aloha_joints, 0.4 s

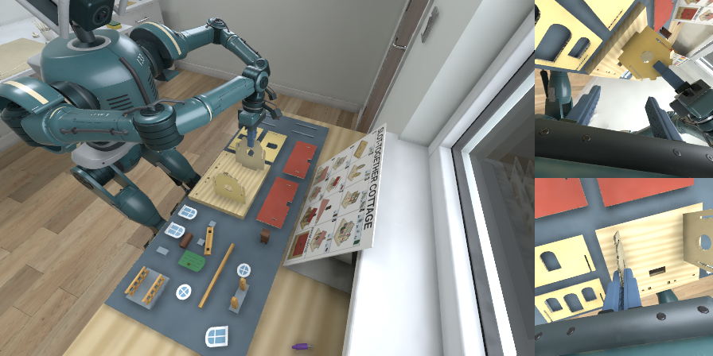R joints 96 -10 -92 64 -87 99 74, 457 92 141, 2 -17 -99, -1 -99 17, 3. L joints 60 85 -73 113 149 -55 -147, 378 223 147, 8 -90 -43, 49 -34 80, 67. Torso joints 295. Base. Camera 707 -468 679, -20 62 -76, 93 37 5
[1.055, 1.478, -1.270, 1.980, 2.593, -0.961, -2.568, 0.61, 1.683, -0.175, -1.604, 1.114, -1.517, 1.727, 1.291, 0.03, 0.295, 0.000, 0.000, 0.000]

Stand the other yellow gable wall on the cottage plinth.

[1.055, 1.477, -1.270, 1.980, 2.592, -0.961, -2.567, 0.61, 1.675, -0.158, -1.597, 1.133, -1.520, 1.705, 1.296, 0.00, 0.295, 0.000, 0.000, 0.000]
